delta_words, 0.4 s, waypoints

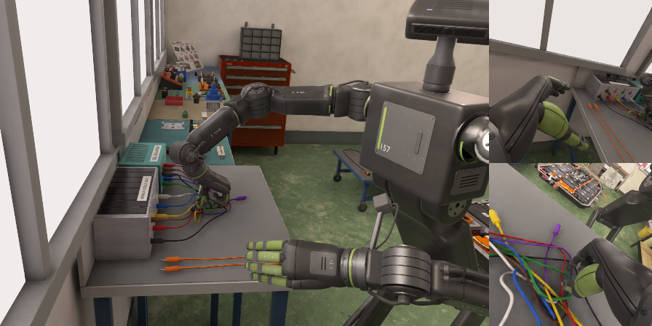R -57 576 1117, -4 99 15, 96 0 29, 6, tips 15 31 124, 15 62 126, 6 44 74, -10 40 66, -22 40 59. L 91 412 620, -34 53 77, 94 23 26, 96, tips 15 12 123, 21 -106 124, 4 -106 125, -13 -107 122, -28 -104 102. Base. Camera 602, 2 36 93, 100 -6 0

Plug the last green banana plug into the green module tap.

R right 1 down 9 away 1 tipnear 1 cw 1 close 6t501511497i502487496m500500497r500500498l501500499 L right 0 tipaway 0 B500500500
